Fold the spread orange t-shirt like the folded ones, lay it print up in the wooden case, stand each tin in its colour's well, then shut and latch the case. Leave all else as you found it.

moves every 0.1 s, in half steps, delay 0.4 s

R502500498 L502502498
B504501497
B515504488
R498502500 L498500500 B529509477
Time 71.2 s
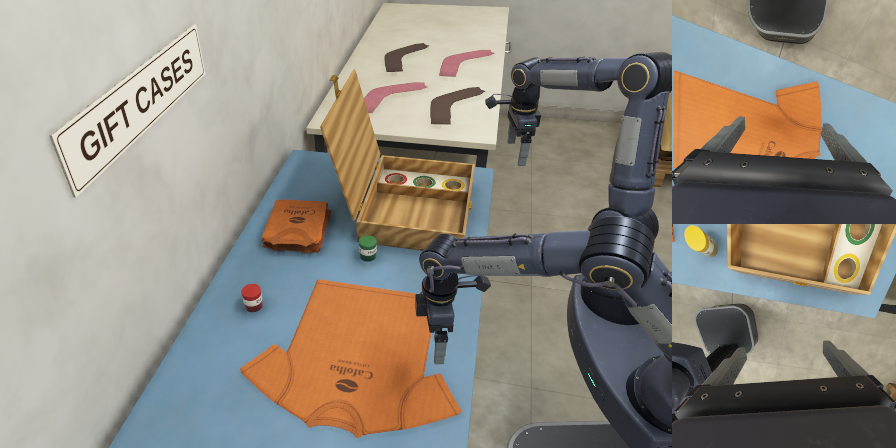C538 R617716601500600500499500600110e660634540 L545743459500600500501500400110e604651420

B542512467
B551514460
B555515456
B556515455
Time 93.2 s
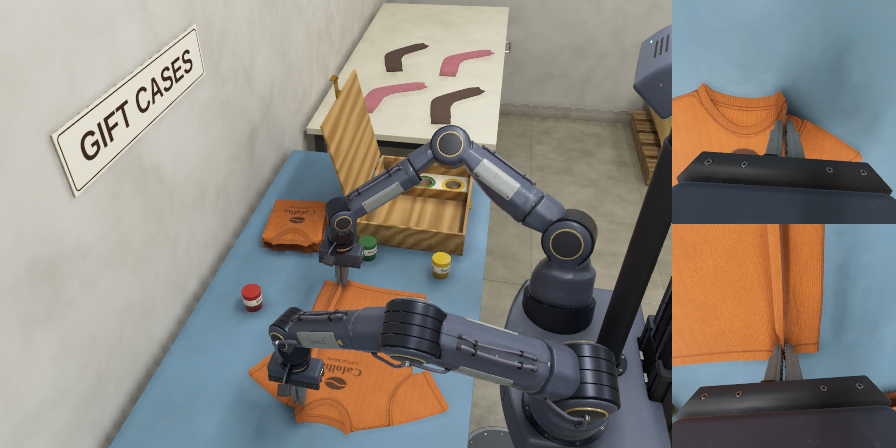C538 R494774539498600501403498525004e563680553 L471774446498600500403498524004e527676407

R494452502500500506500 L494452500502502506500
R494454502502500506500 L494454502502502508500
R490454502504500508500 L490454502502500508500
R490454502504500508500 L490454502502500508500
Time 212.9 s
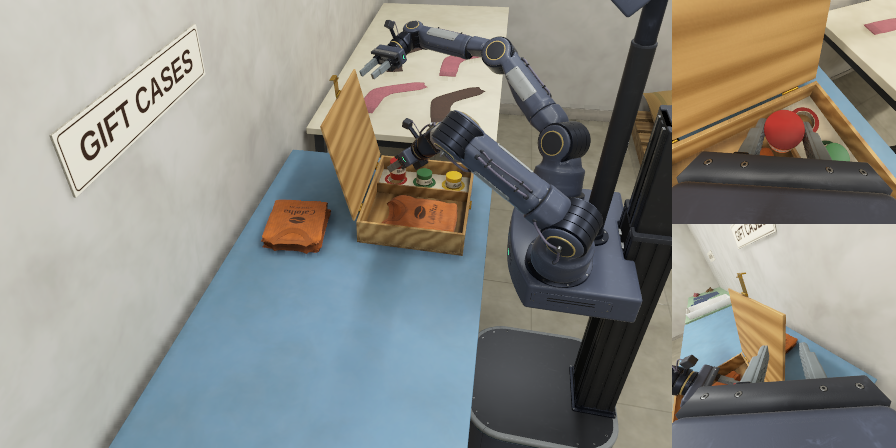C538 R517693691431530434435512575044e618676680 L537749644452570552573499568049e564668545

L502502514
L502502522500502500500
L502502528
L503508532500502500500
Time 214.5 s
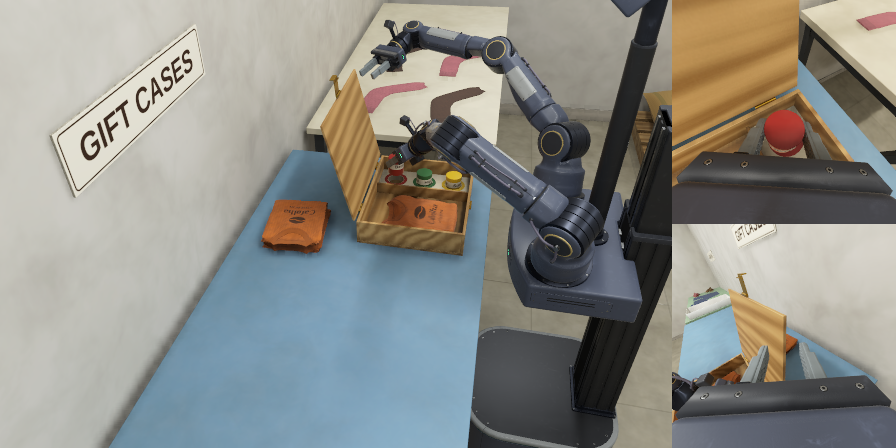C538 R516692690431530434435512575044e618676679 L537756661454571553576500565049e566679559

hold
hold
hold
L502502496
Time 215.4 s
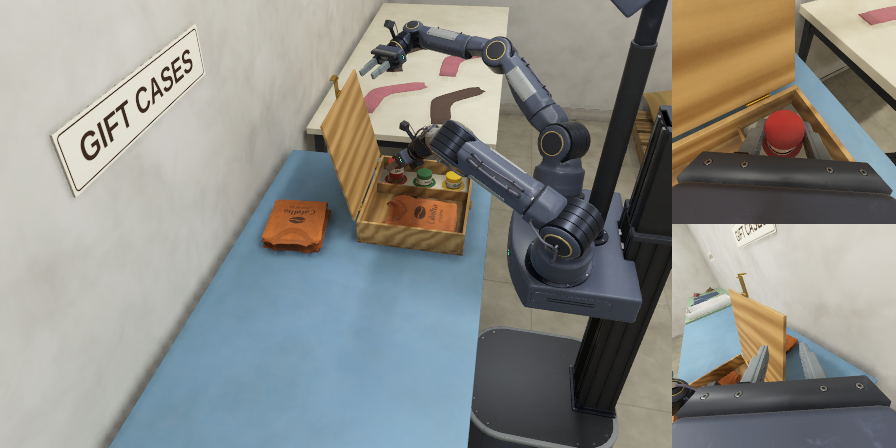C538 R516692690431530434435512575044e618676679 L537761663454571553576500565049e566683562

L502508498
L502508498
L500510498
L500510498
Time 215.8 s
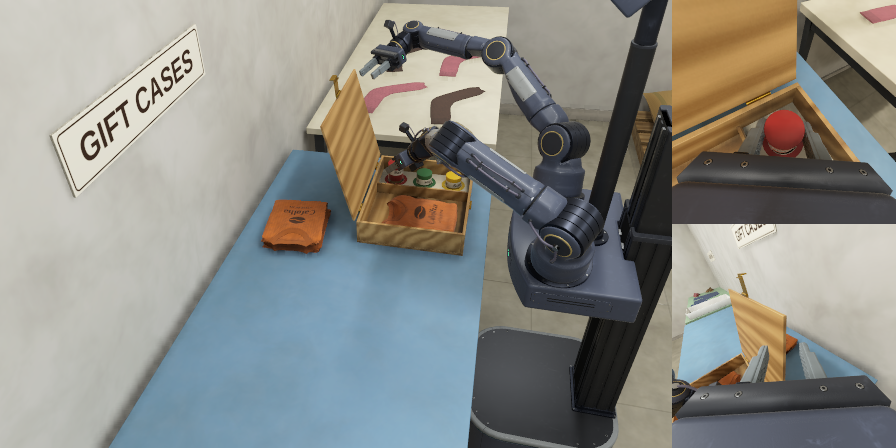C538 R516692690431530434435512575044e618676679 L537763663454571553576500565049e566684562

L502512498
L502512498
L502510498
L502510498
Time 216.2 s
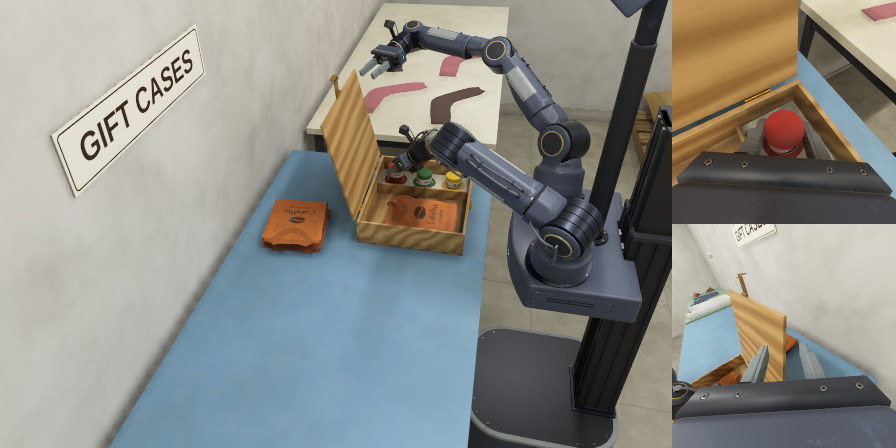C538 R516692690431530434435512575044e618676679 L537765663454571553576500565049e565685563

L502512498
L502512498
L500510498
L500508498
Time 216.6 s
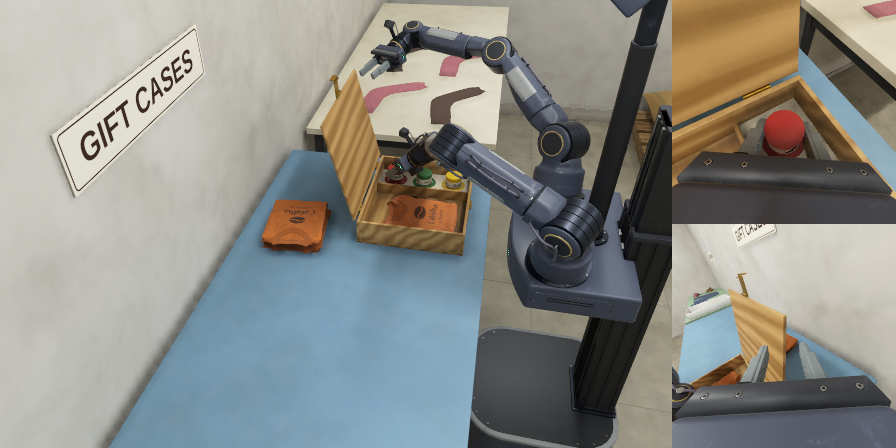C538 R516692690431530434435512575044e618676679 L537767663454571553576500565049e565686564

hold
hold
L502500498
hold
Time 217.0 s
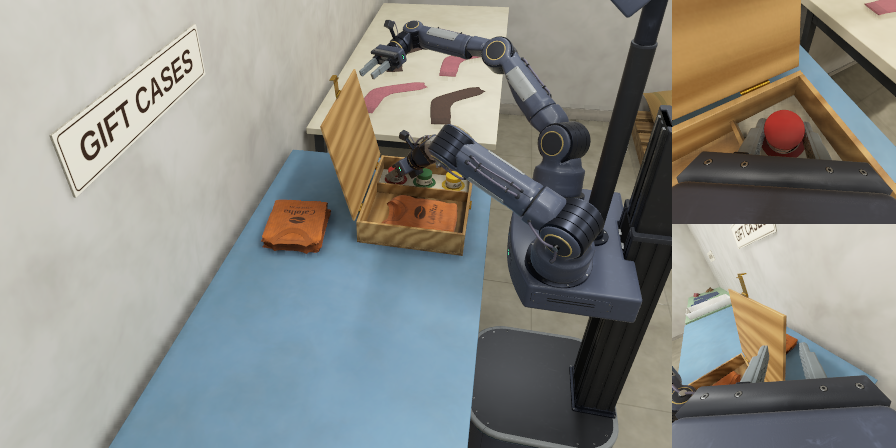C538 R516692690431530434435512575044e618676679 L537769663454571554576500565049e565687564

hold
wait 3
L500500498502500500513
hold
hold
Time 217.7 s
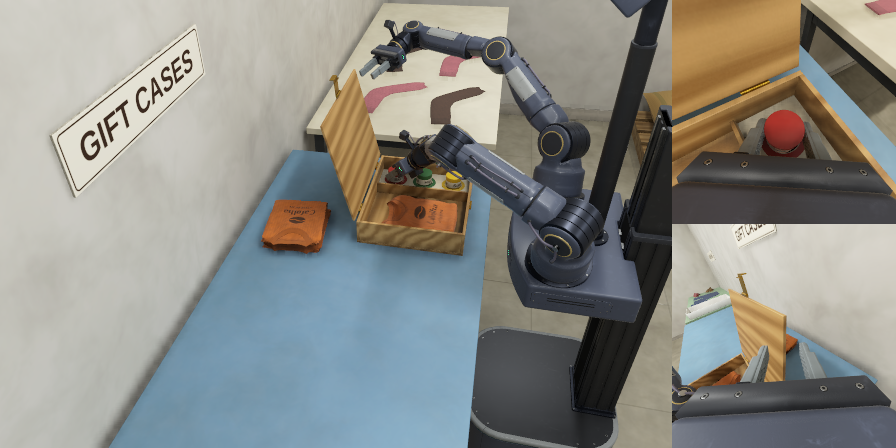C538 R516692690431530434435512575044e618676679 L537769663454571553576500565049e565687564

hold
hold
hold
L504494496
L508480490
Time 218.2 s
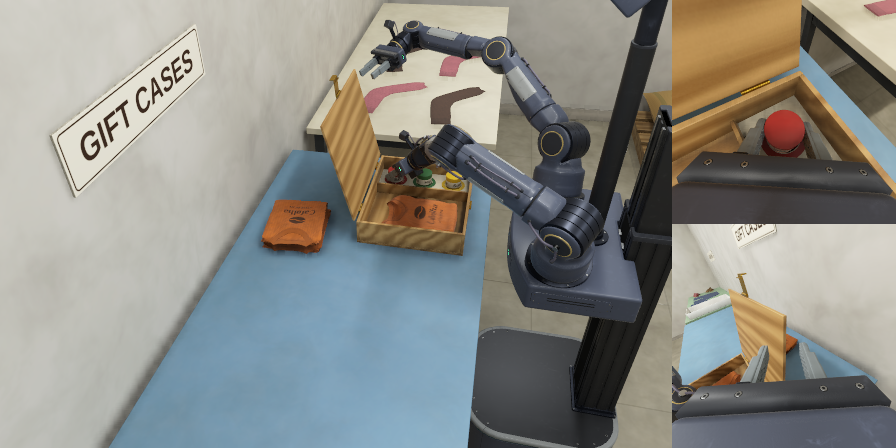C538 R516692690431530434435512575044e618676679 L537769663454570554576500565058e565687564

L510470488
L510468486
L510470486
L510470488
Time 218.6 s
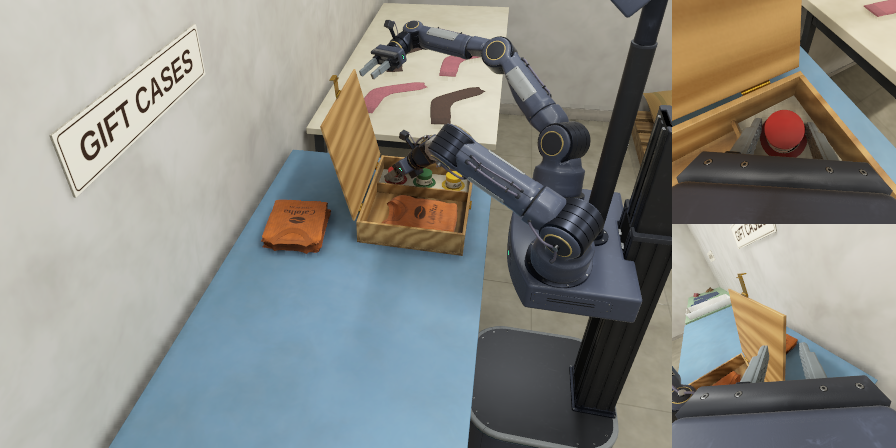C538 R516692690431530434435512575044e618676679 L538767662454570554576500565062e565685563

L510470488
L512468488
L510472484500496500500
L508482478500492498500
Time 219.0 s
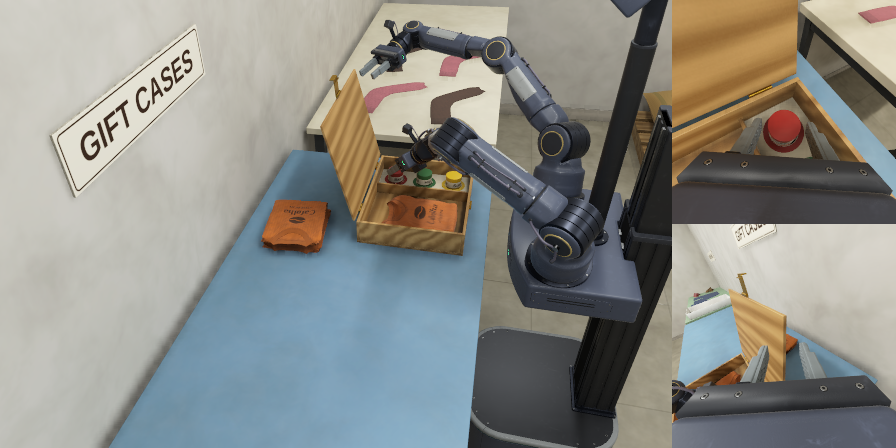C538 R516692690431530434435512575044e618676679 L540761660454570554576500565062e566681561

L511484468502486494496
L513480458502480490500e500476476
L515474448502474488495e500472470
L517472440502470486500
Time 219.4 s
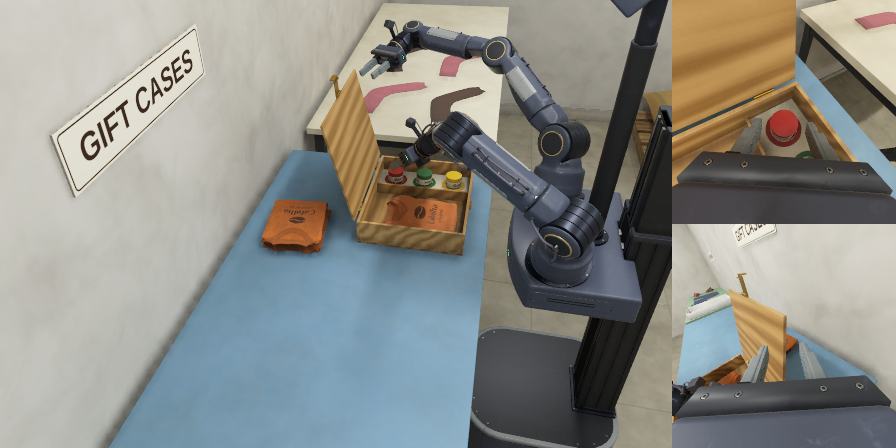C538 R516692690431530434435512575044e618676679 L542754656453571553574499567062e567674557

L519472440502470486494
L519474438502470486500
L519478438504470486497
L521482440504468486500
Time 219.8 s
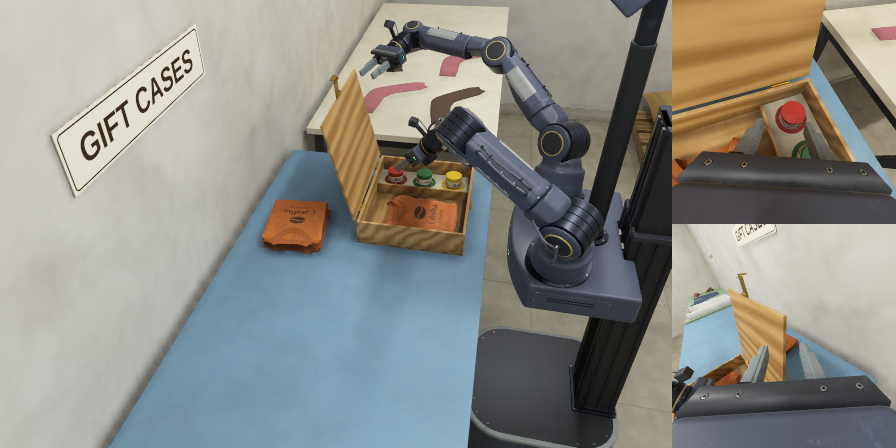C538 R516692690431530434435512575044e618676679 L545749646450574545560492580057e568668551

L521486440502468486497
L521492440502468486500
L521496440502470486496
L523500444502470486500
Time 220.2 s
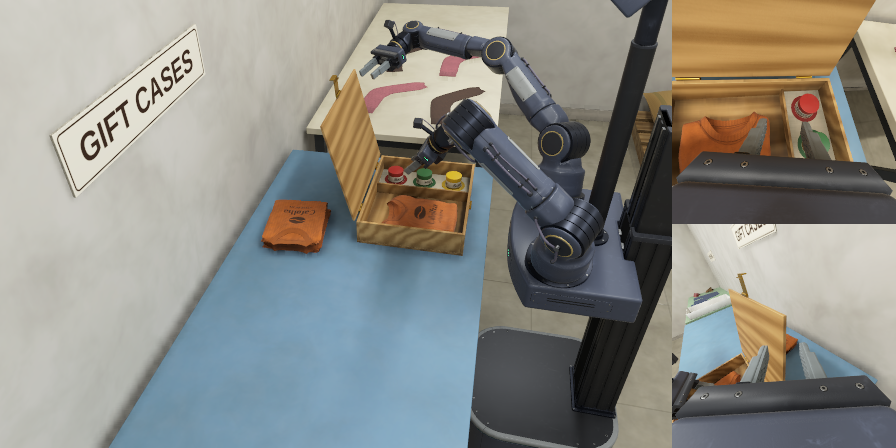C538 R516692690431530434435512575044e618676679 L548744635449577537542485590048e570662546

L523502444502468486496e502488474
L525504444504468486500
L525504446504470486497
L527502446502470484500
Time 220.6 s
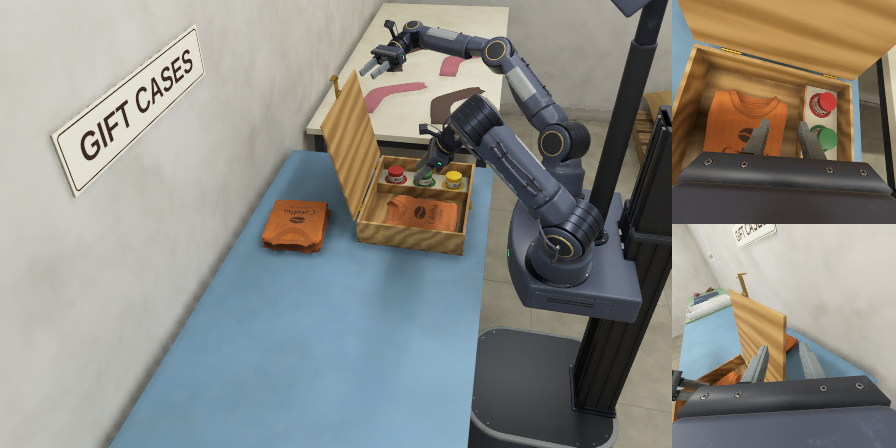C538 R516692690431530434435512575044e618676679 L553742621450583526515479597041e573655538

L525502448502470486496
L525504446504470486500
L525504446504468486497
L525502448502468486500
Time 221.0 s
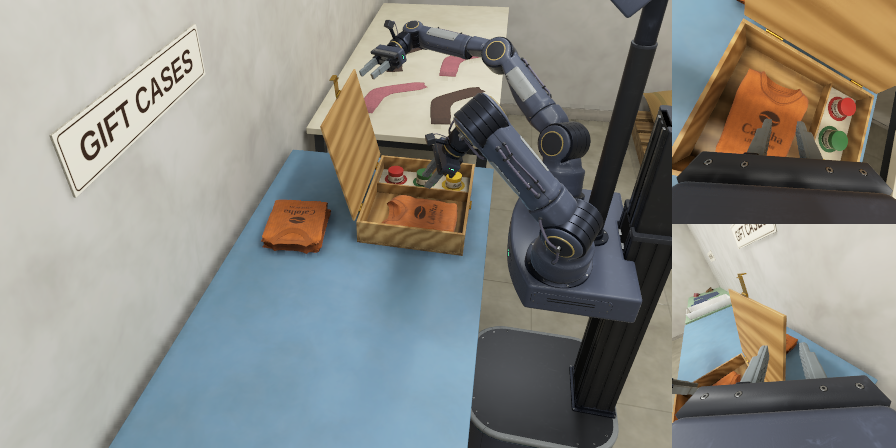C538 R516692690431530434435512575044e618676679 L558743609455588517489476596034e574652533

L527502450502470486496
L527502448502470486500
L525502448504470486496
L525504446504470484500
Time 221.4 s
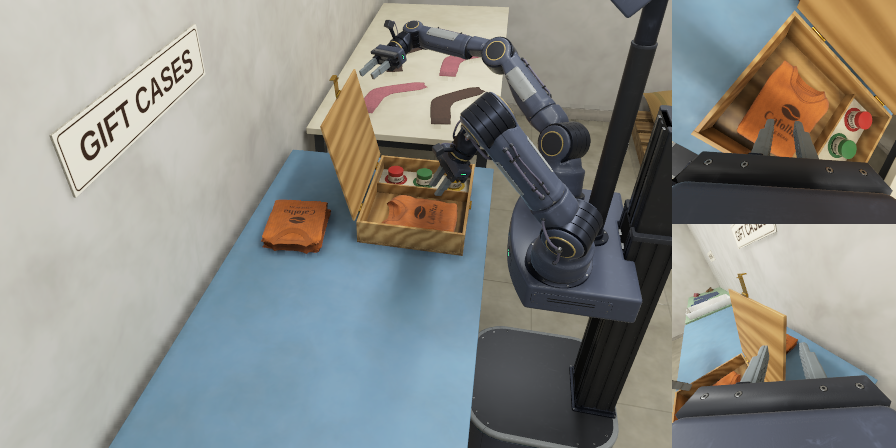C538 R516692690431530434435512575044e618676679 L563743599460591510467475591027e576650528

L525504446502468484497
L525504446502468486500
L525506448502470486496
L525508446504470486500
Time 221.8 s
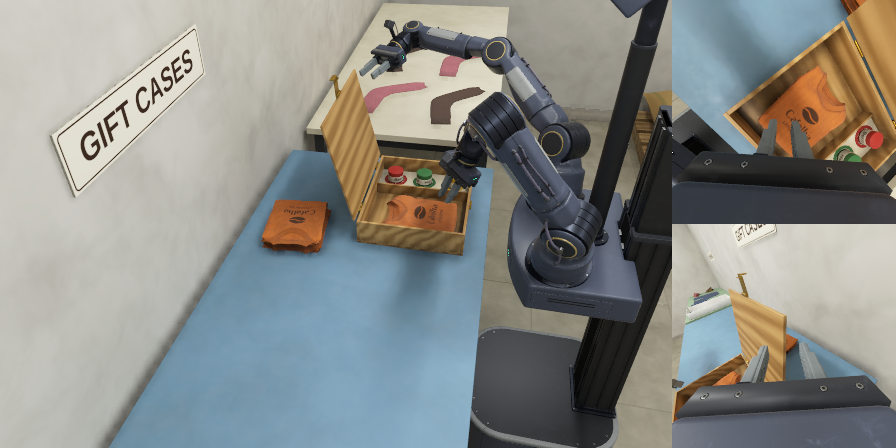C538 R516692690431530434435512575044e618676679 L569744587470595504442478579019e580646519

L523508446504470486497
L523510446502470486500
L525512446502470484500
L525514446504470484500e517496458
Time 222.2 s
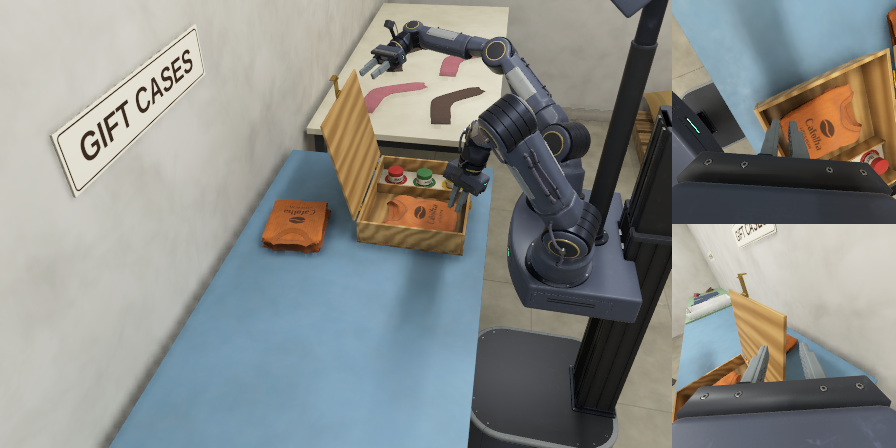C538 R516692690431530434435512575044e618676679 L574744577479598500425483565012e582644513

L521514448504470486497
L519512452502472488500
L517510460502478490497
L512508472502484492500
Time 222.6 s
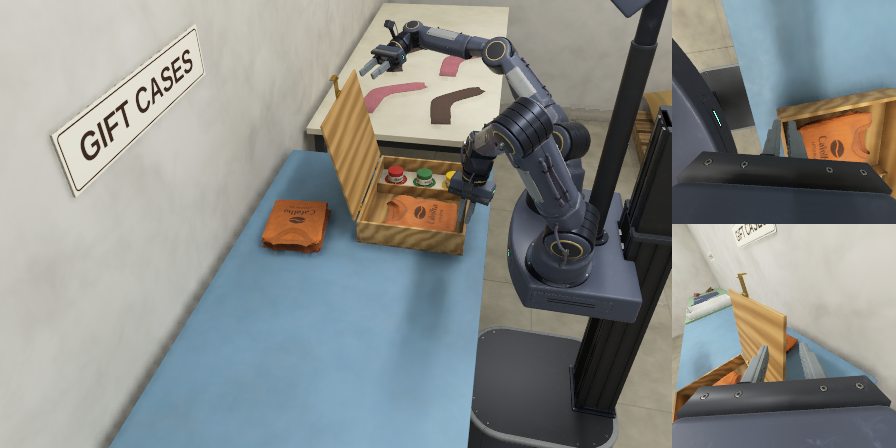C538 R516692690431530434435512575044e618676679 L578747565489599499411491545009e587642504

L508506480500490494500
L504504492500496498500
L502502498
hold
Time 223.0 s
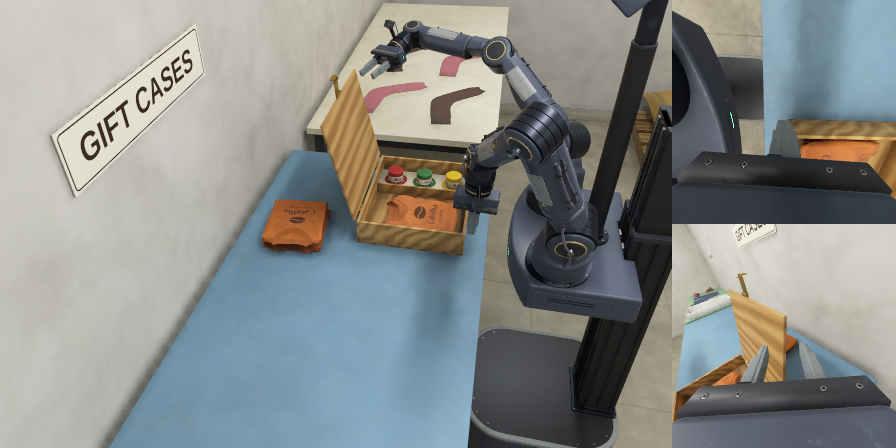C538 R516692690431530434435512575044e618676679 L582749555499600501403499526000e593640496

hold
R498502494
R496504490500500500497
R492504486
R488506484
R484508480
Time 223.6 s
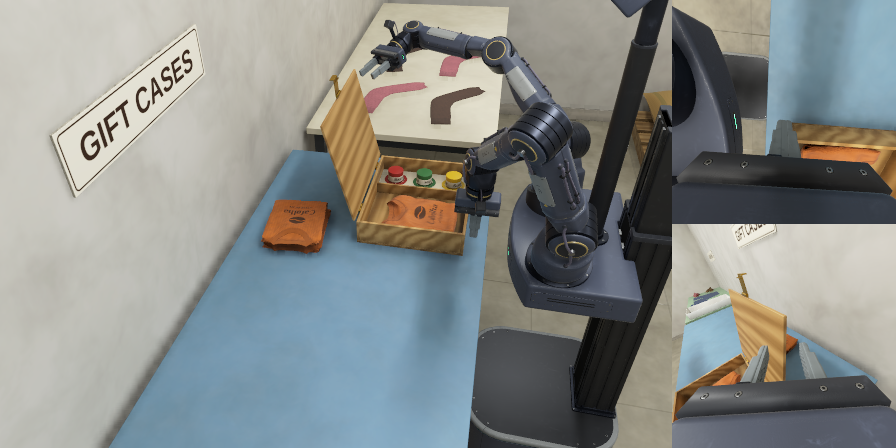C538 R516692690431530434435512575044e618676679 L583749555500600501403500524000e593640495

R484510478500500502495
R484508478500500502495
R484508478500500500496
R484508480
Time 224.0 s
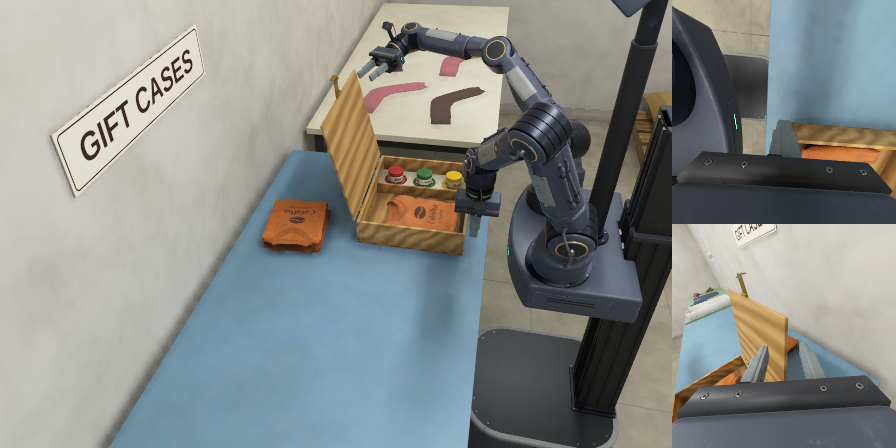C538 R514693687431530434435512575041e617676679 L583749555500600501403499524000e593640495

R486508482
R490506486
R494504490
hold
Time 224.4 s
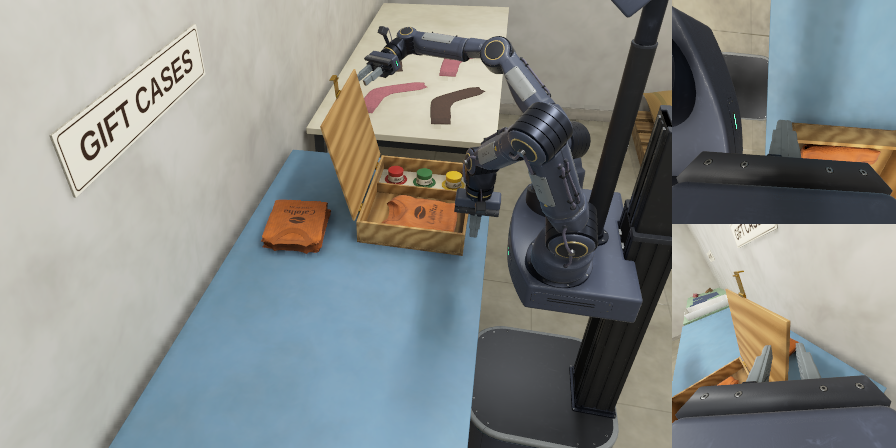C538 R510695683431529434434512575034e616675678 L583749555500600501403499524000e593640495

hold
R502500498
hold
R502500498500500502497
